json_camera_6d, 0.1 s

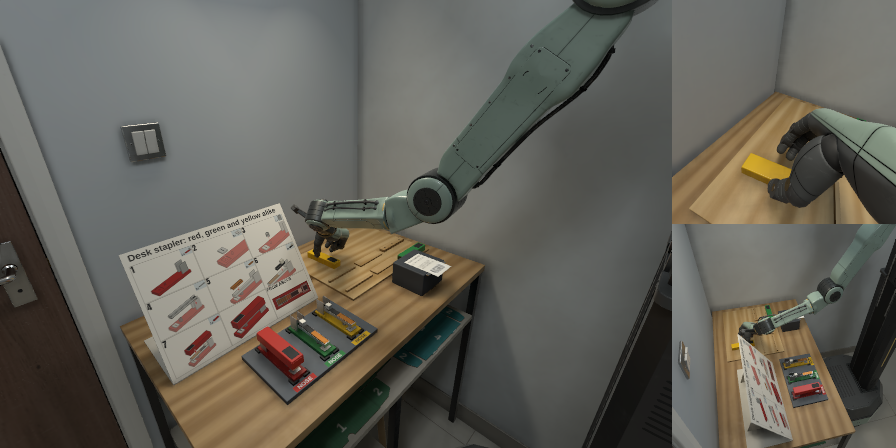R -41 88 1151, -28 72 64, 65 -34 67, 42, tips 20 26 149, 31 87 150, 8 87 150, -13 48 80. Base. Camera 1383, -2 -91 -41
{"arm": {"position": [-0.041, 0.088, 1.151], "rotation": [-0.704, -0.602, 0.377, 0.654, -0.343, 0.674], "gripper": 0.042, "thumb": [0.020, 0.026, 0.149], "index": [0.031, 0.087, 0.150], "middle": [0.008, 0.087, 0.150], "ring": [-0.013, 0.048, 0.080]}, "base": [0.000, 0.000, 0.000]}

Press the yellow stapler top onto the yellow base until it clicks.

{"arm": {"position": [-0.042, 0.089, 1.153], "rotation": [-0.702, -0.606, 0.374, 0.655, -0.343, 0.673], "gripper": 0.042, "thumb": [0.020, 0.026, 0.148], "index": [0.030, 0.086, 0.150], "middle": [0.008, 0.087, 0.150], "ring": [-0.013, 0.048, 0.080]}, "base": [0.000, 0.000, 0.000]}
